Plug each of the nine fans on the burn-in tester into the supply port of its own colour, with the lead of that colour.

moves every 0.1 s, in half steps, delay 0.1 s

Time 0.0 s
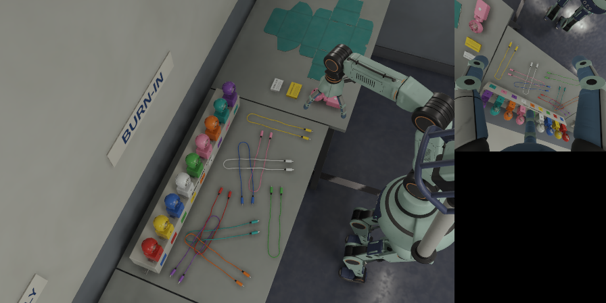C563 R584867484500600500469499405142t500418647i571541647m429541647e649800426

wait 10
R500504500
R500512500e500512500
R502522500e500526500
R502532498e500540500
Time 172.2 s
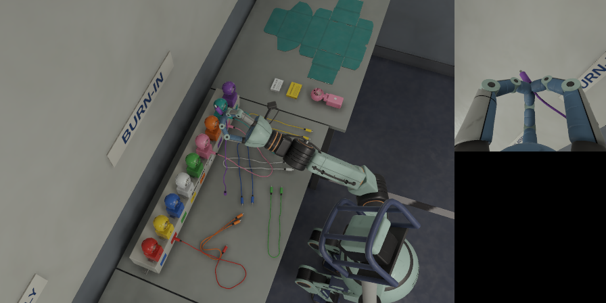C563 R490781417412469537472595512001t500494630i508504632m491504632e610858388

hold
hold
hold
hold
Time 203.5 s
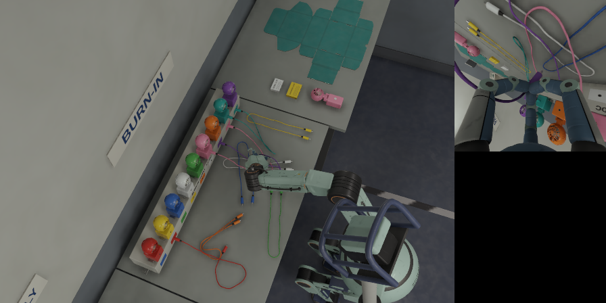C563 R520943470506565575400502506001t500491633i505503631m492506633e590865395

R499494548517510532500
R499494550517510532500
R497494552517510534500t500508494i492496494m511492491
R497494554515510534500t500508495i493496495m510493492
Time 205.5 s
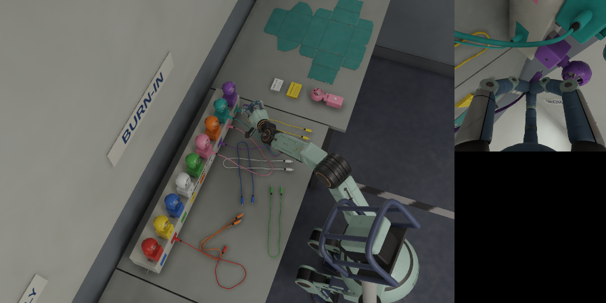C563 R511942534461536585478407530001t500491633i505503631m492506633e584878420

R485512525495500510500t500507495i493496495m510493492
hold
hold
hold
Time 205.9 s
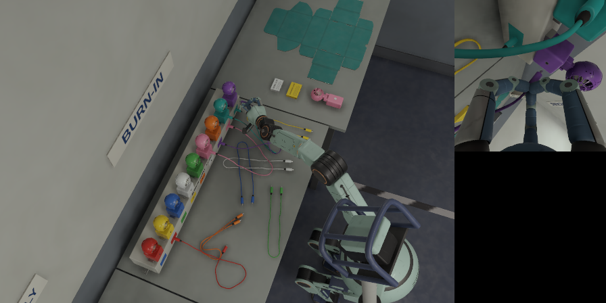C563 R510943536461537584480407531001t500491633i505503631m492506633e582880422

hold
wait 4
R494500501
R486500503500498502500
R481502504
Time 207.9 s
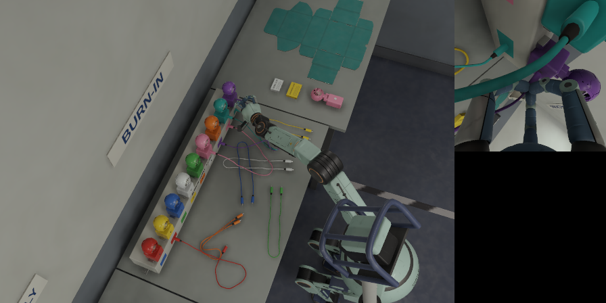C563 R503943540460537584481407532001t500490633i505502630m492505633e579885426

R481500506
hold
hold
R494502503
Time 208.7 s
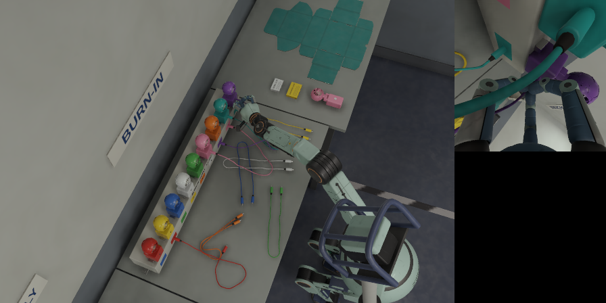C563 R503943540459537584481407532000t500491633i505503631m492506633e579885426

R502500500t500508494i493496495m511493491
Rt500509493i492495493m512492490
R500500500t500508494i493496494m511492491
hold
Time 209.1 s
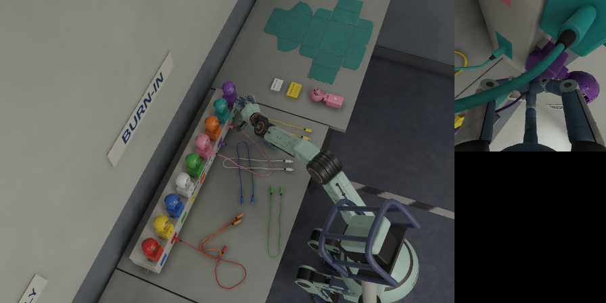C563 R503943540459537584481407532000t500491633i505503631m492506633e579885426

Ri493496495m510493492
hold
Rt500503496i499499497m505496494
Rt500493499i508505501m495502498
Rt500486499i515509502m488506499
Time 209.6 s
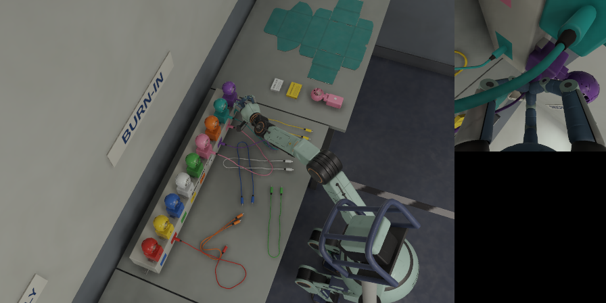C563 R503943540459537584481407532005t500488632i508504630m491506632e579885426

Rt500485500i515509502m487506500
Rt500490500
Rt500497500
hold
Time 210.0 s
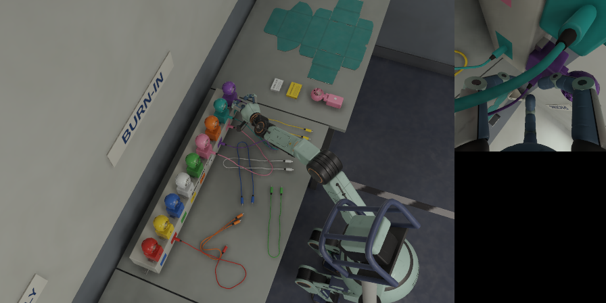C563 R503943540459537584481407532032t500476632i521512632m479512632e579885426

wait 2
R504498496
R514494481
R526486462500502500500
R536482443498508500500
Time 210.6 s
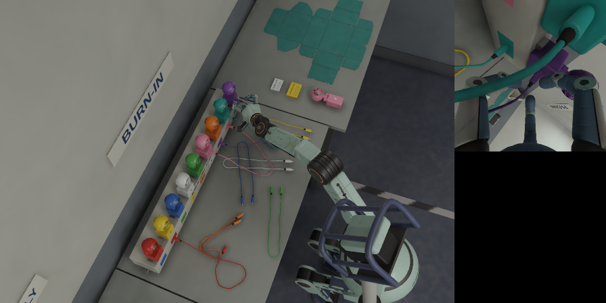C563 R506942536460537584481407532032t500476632i521512632m479512632e581881422

R540482428494516497500
R531488411492516495500
R516498401488514495500
R504504398487512493500
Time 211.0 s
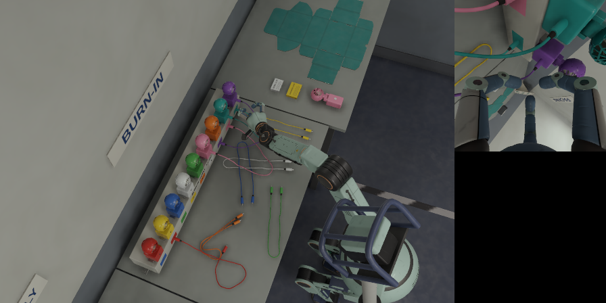C563 R512939520468540586483409537032t500476632i521512632m479512632e587871410

R498508399485508492500
R496510397483506492500
R494512399481504490500
R490514398479502490500
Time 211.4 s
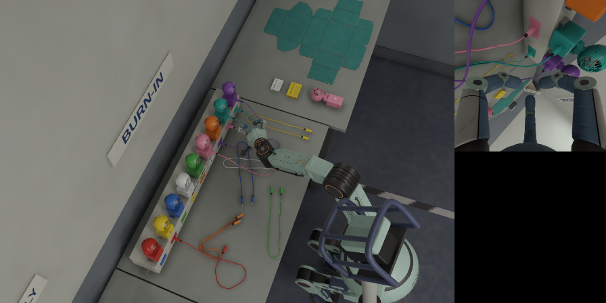C563 R512941498475551582480414547032t500476632i521512632m479512632e591866401

R486514400477502490500
R486514402475500487500
R484516400473498487500
R484518400471496489500
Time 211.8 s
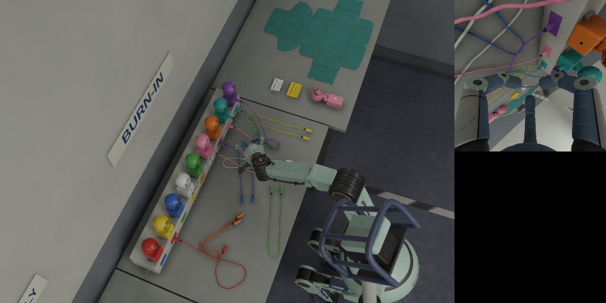C563 R510944473481567571473426562032t500476632i521512632m479512632e593864395

R484518402471494489500
R482520400469492487500
R480522401467492487500
R479522405465490486500
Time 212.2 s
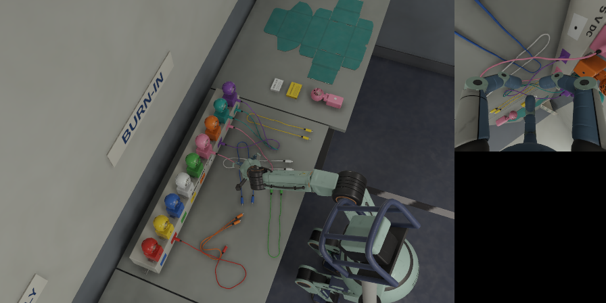C563 R507948454484580557465441573032t500476632i521512632m479512632e593864393

R479522409465488488500
R481524414465488488500
R480526416465488488500
R480526422467488489500
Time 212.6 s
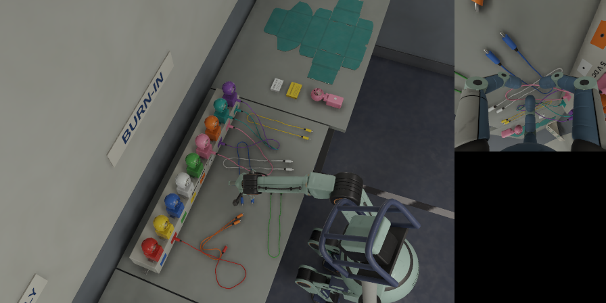C563 R503954432489594532453467582032t500476632i521512632m479512632e590865393

R482528424467488489500
R481532430465488488500
R482534438467490489500
R485542448473492489500
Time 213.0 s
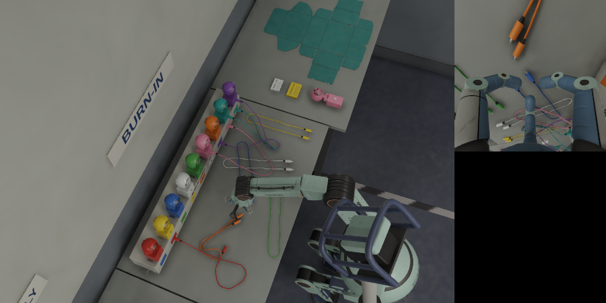C563 R500960418495599511445488583032t500476632i521512632m479512632e582869394

R490542461483492490500
R494526479
R499508494
R500500498498500500500
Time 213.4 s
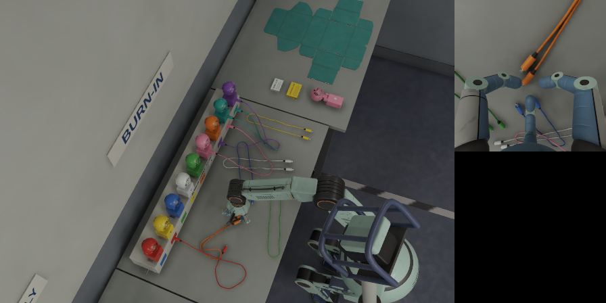C563 R498966411500600501441499581032t500476632i521512632m479512632e578872394

R500500500
hold
hold
hold
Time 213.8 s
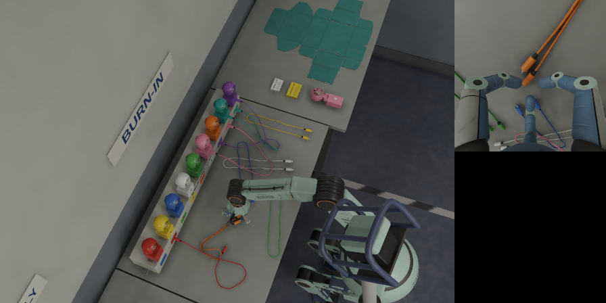C563 R498966411500600500441500581032t500476632i521512632m479512632e578872395

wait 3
R502514502500512500500
R503526506500522502500
R504528504
R502520502500504500500t500505500i496498500m504498500
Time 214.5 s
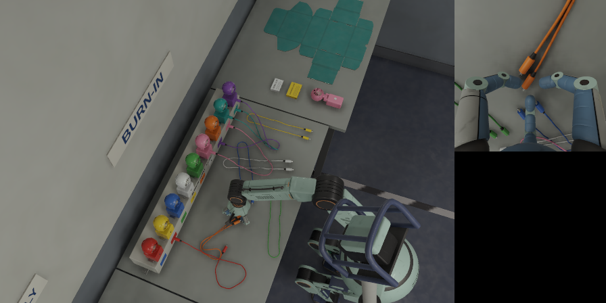C563 R499971412500600500449500586032t500476632i521512632m479512632e577873395

R500518500
R500514500t500505500m504498500
R500508500t500503500i496498500m504498500
Rt500503500i496498500m504498500
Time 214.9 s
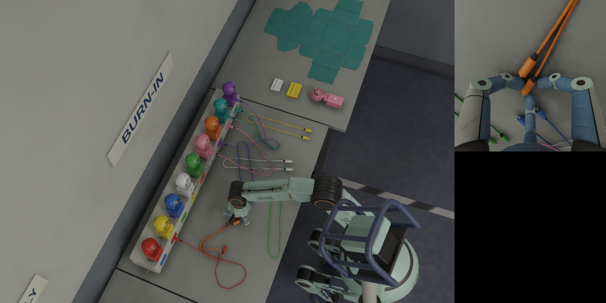C563 R499973412500600500450500586022t500482632i517510632m483510632e576873395

Ri496498500m504498500
Rt500503500i496497500m504498500
Rt500498500i496497500m499500500
Rt500500499i499499499m501499499
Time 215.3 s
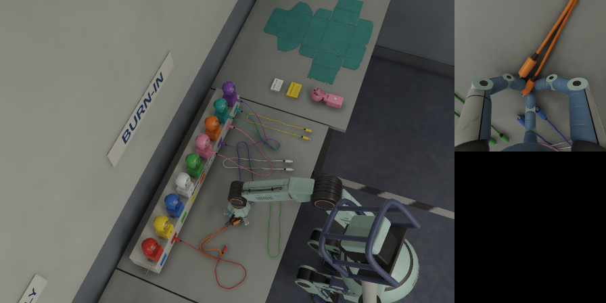C563 R499973412500600500450500586016t500483633i513508633m486509633e576873395

Rt500503498i497498497m505497497
R500500500t500506497i495496496m508495495
R500494500t500507497i494496496m508495495
R500490500t500507497m507494496
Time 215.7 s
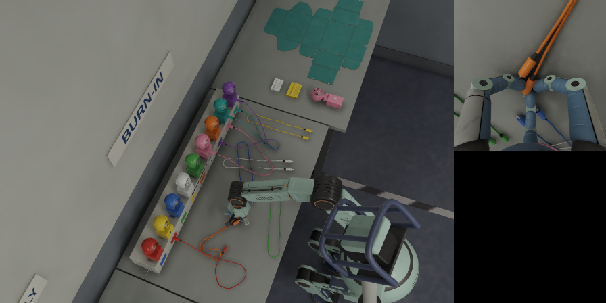C563 R499973412500600500450500586012t500484632i510506630m489508631e576873395

R500486500t500505498i499498499m503496498
R500486500
R500488500t500505497i500498500m502495498
R500492500
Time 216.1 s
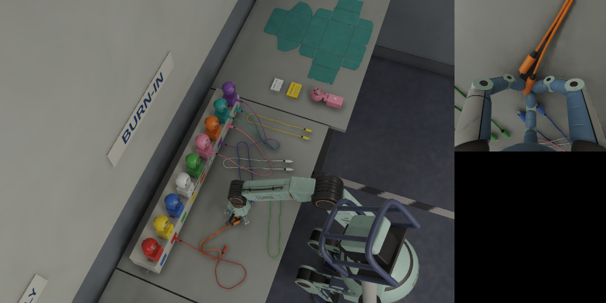C563 R499970412500600500450500586012t500484632i510507631m489508631e577873395

hold
hold
hold
R498482502502494504500
R497466508501486506500
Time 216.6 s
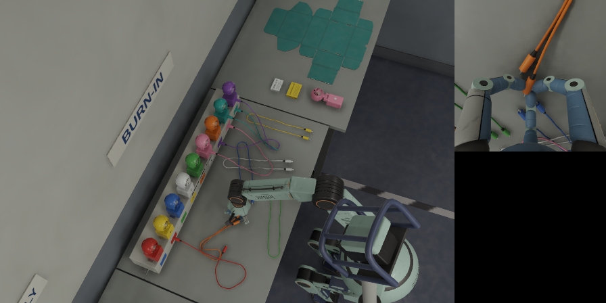C563 R498969412499600500448499585012t500484632i510507631m489508631e578872395

R494462516501476506500m502494497
R490468521502468504500
R485476525504464502500
R485482525504464500500
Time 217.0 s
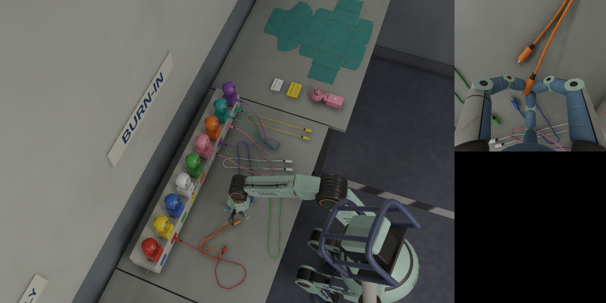C563 R497962415495600501433496574012t500484632i510507631m489507631e580871395

R485486527502464500500t500506496i501498500m502494498
R485490529502464500500
R485496529504464500500
R483498526504464500500
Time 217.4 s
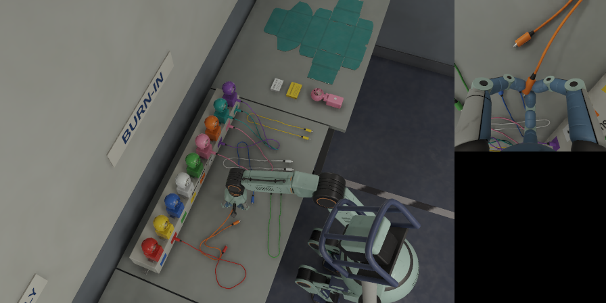C563 R494959421495600501416495553012t500484632i510507631m488507632e577873397

R483498528502462500500
R483502528502462498500
R483506528502464498500
R483510530502464498500
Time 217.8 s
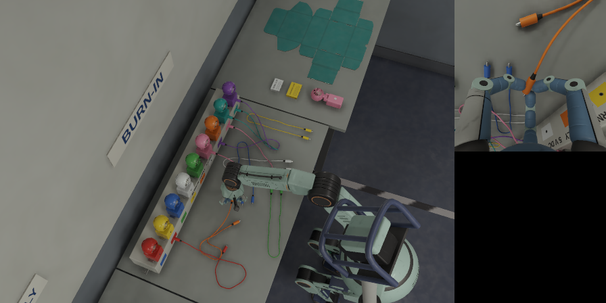C563 R489960428495600502403494524012t500484632i510507631m488507632e573877400

R483516532502464498500t500507495i502497500
R483522530502464496500
R483532530500468496500
R483542530498476496500
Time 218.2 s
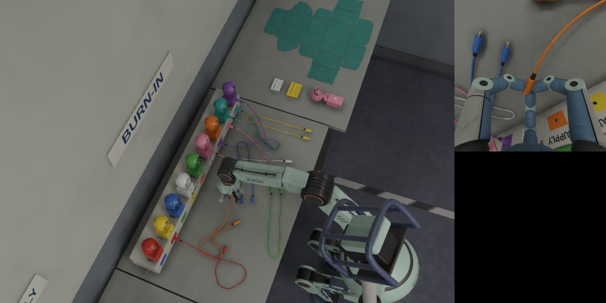C563 R486963434496600502400496500012t500484632i510506631m488507632e567883404

R488546523498488496500
R493540511498496496500t500505497i501498501m502496498
R498522504t500502499i500499500m501499499
Rt500499500i501501500m499500500
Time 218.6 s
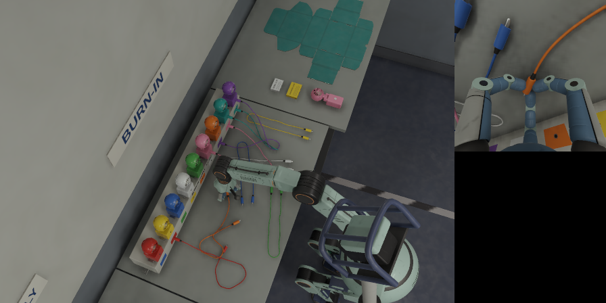C563 R484972438500600500400500491012t500484632i510507631m488507632e563889407

R500500498t500497500i503502500m497501500
Rt500495500i505503500m495502500
R500500500
Rt500498500i504502500m496502500
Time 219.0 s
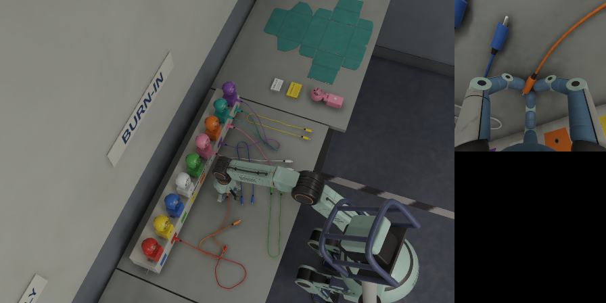C563 R484973438499600500400499492021t500479632i514509631m485509632e563889407

Ri503501501
Ri503501501
Rm499500501
R500498500
R500494500
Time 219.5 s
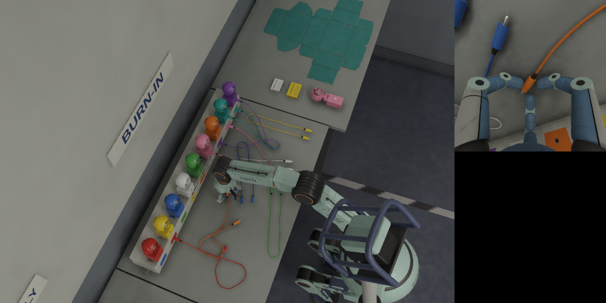C563 R484972438499600500400499492026t500479632i518510632m482511633e563889407

R500492500
R500486500
R500480500
R500474500
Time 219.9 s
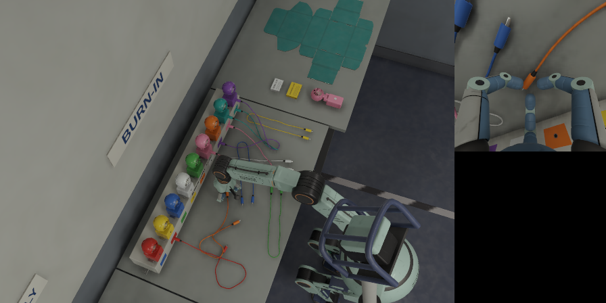C563 R484969438499600500400499492026t500479632i518511632m482510633e563888407

R500472500
R500482500
hold
hold
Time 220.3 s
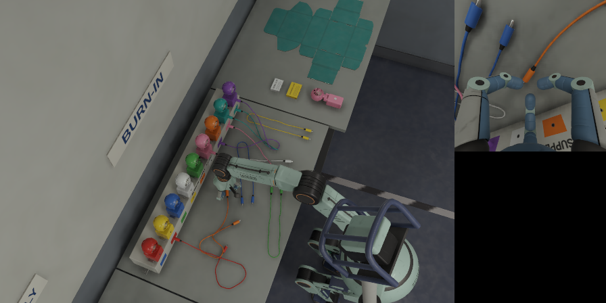C563 R484966438499600500400499492026t500479632i518511632m482510633e564887406

R500496500504492498500t500501500m501499499
R500490498508484499500t500503499i497498499m504498498
R500486496512478497500t500501500i501500500m501500499
R500486496516472498500t500502499i497498499m503498499
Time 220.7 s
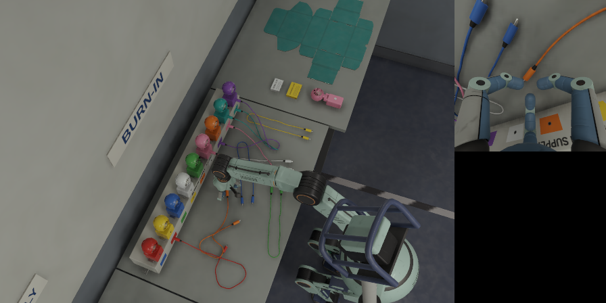C563 R484963438500600507402502479022t500481632i517510632m484509632e564886405

R500490496517468496500t500500501i500500501m499500501
R501490494517468494500
R501490494515470493500
R501490494515468493500
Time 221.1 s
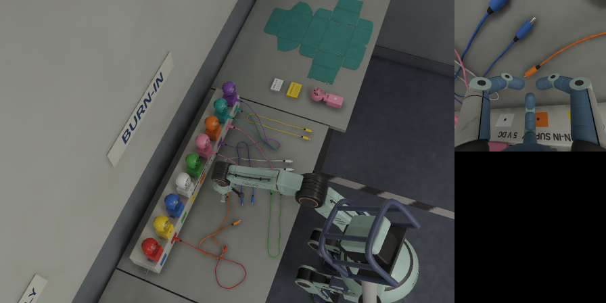C563 R484961437501598519410509456022t500481633i517510633m483509632e565884401

R500494496515468493500
R501496494515468491500
R501494494515468491500
R503494494515470491500
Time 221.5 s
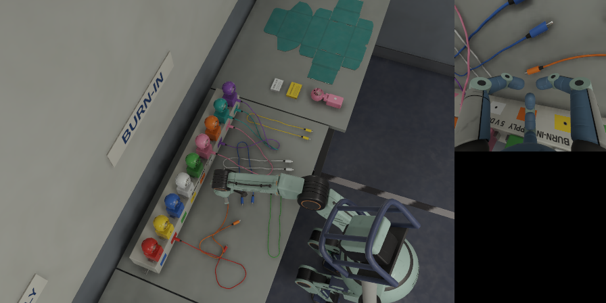C563 R484960436501595530425520437022t500481633i517510633m483509632e567882398

R503496494515470489500
R501498494515470489500
R499500494513468489500
R503500494513468487500
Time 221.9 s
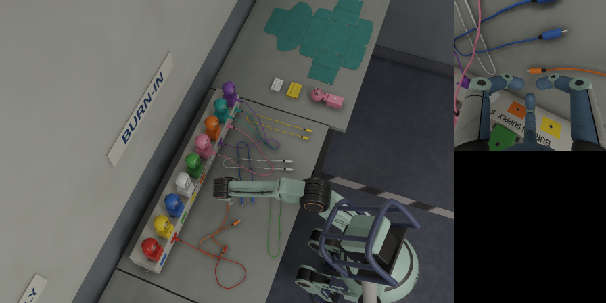C563 R485959435500592540444533424022t500481633i517510633m483509632e568880395

R503500494513470487500
R501500494513470487500
R500502496513470487500
R501504494514470485500
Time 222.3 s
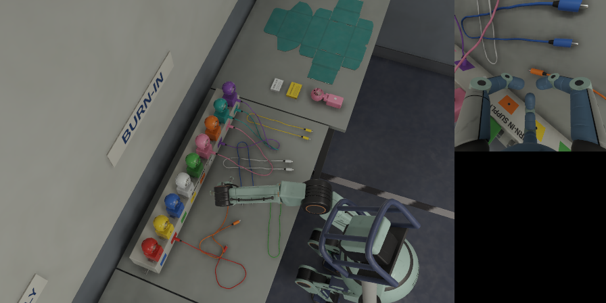C563 R485959434499588548463544418022t500481633i517510633m483509632e568879393

R501506494514470485500
R503508494514470483500
R502510496514470483500
R500514496512472483500
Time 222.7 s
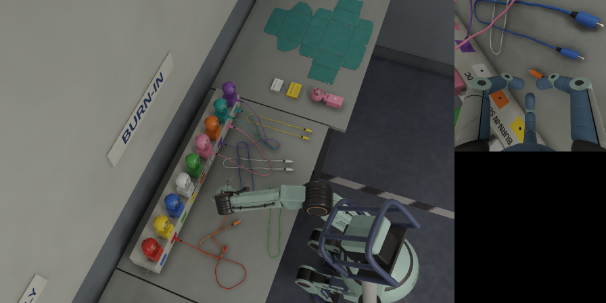C563 R485961434497582557491557418022t500481633i517510633m483509632e569879391

R500524496510478485500
R500530496507484487500
R500520498
R500506500500498498500
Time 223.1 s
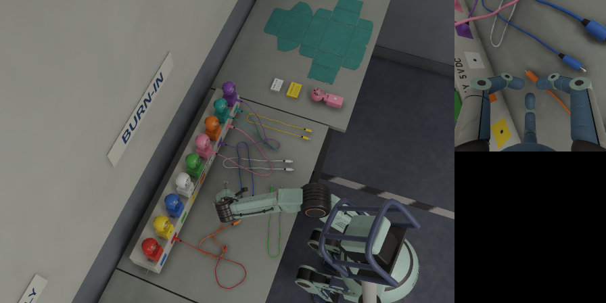C563 R485966433497580560503560420022t500481633i517510633m483509632e567880391

hold
hold
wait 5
R502506496
R504512496
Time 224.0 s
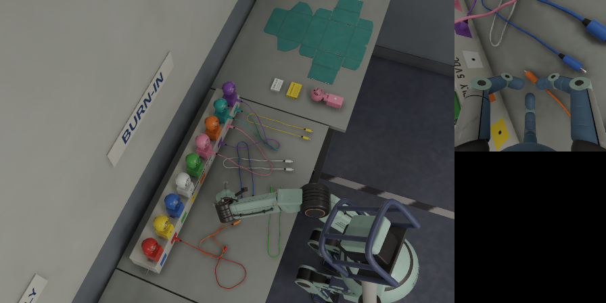C563 R485966433497580560504560420022t500481633i517510633m483509632e567880391

R504516502
R501516508
R499514508500498500500
R499512506t500505500i496497500m504498500
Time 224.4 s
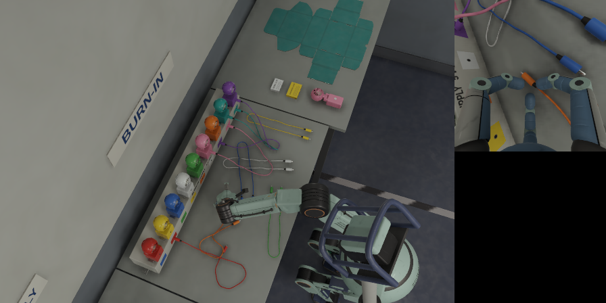C563 R486969434497580560504560420022t500481633i517510633m483509632e566881391

R502512504
R500512502t500505500i495497500m504498500
R500508500t500504500i495498500m504498500
Rt500504500i495498500m504498500
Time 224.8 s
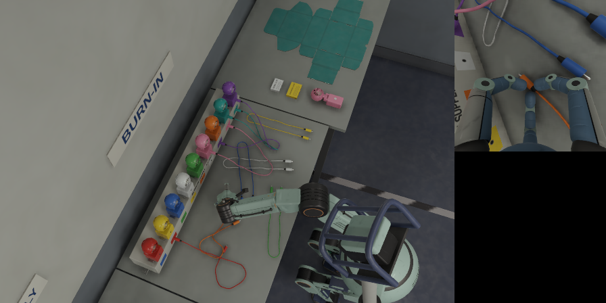C563 R486972434496580560504560420012t500486633i512506633m487507632e565881391

Rt500504500i495498500m504498500
Rt500505500i495498500m505498500
Rt500500499i499500500m501500500
R498502500t500503497i495497495m505497496
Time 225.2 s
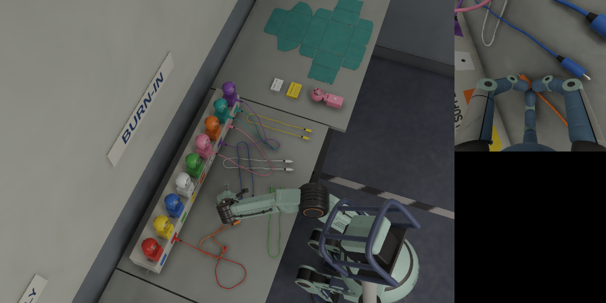C563 R486971434496580560504560420006t500490633i509505634m490506634e566881391

R498502500m505497495
R500498500t500504498i493496495m506497495
R500494500t500503500m507497495
R500490500i492496494m508497494
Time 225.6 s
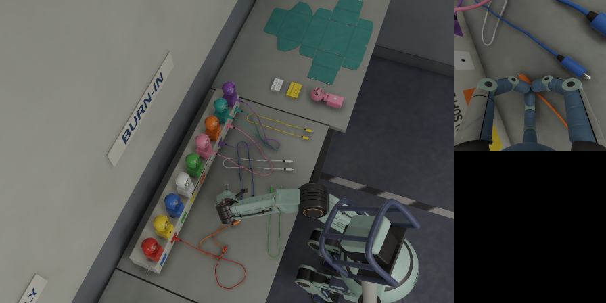C563 R486971434496580560504560420002t500492630i508504633m490504632e566881391

R500484500t500503499m508497495
R502478500i491496494
R502474500t500503498i491496493m509496494
R500472500t500504498i490495493m510496493
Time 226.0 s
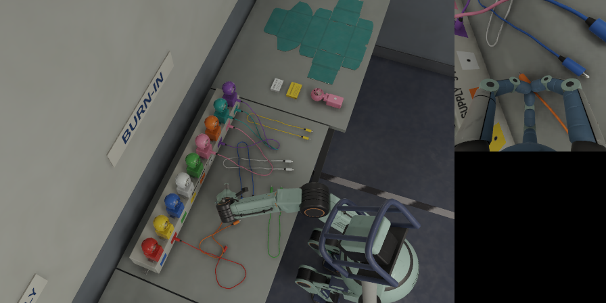C563 R486967434496580560504560420002t500493630i508504633m490504633e567880391

R498476500i489495492m511495493
R500482500t500505497i488494491m511495491
Rm512494491
R500498500t500506497i487493490m513494490
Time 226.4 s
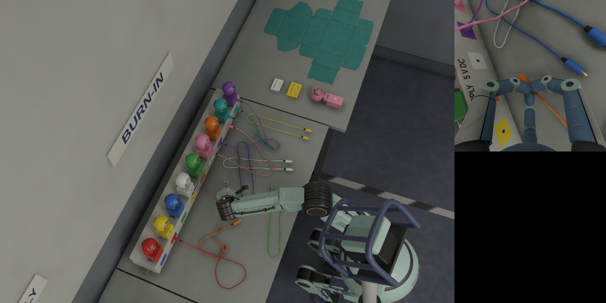C563 R486963434496580560504560420001t500493630i508504633m491504633e568879391

hold
Rt500506496i486493489
R500498500
R500488500504492500500
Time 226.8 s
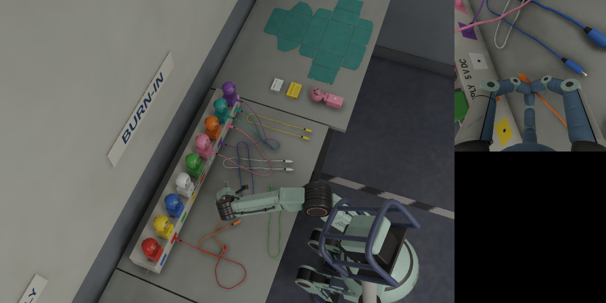C563 R486962434496580560505560420001t500494630i508504633m491504633e568879391

R500480502508482501500
R500476504510472499500
R497478506512468497500
R495482508513468495500
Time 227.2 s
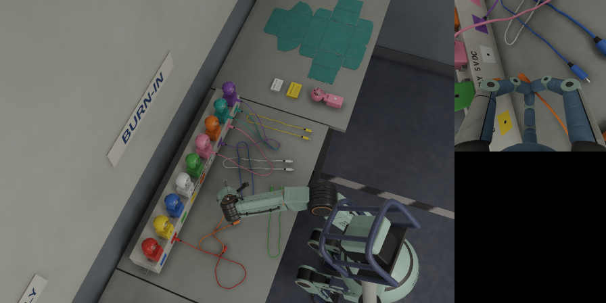C563 R485958435486576564519565427001t500494630i508504633m491504633e574874390

R495488508513466495500
R495492510513466495500
R495494510513468493500
R493498511513468493500
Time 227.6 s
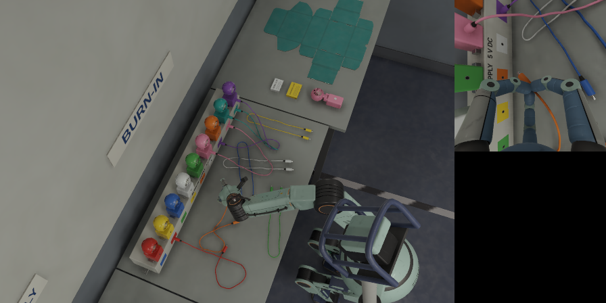C563 R483956437471570566541571443001t500494630i508504633m491504633e578871391

R493500511513468493500
R491500513513470491500
R489502513513470491500
R489506513513468491500
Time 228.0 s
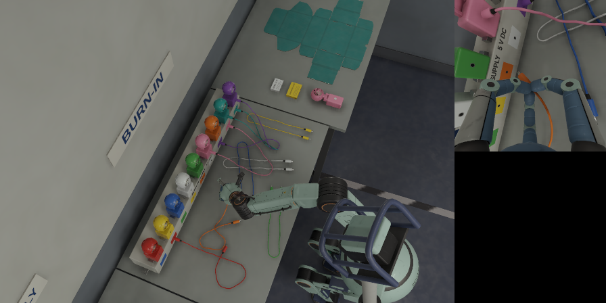C563 R481956440461566564555573458001t500494630i508504633m491504633e580870392

R488506515513468491500
R486508517513468491500
R482512516513468489500
R480516516513470489500
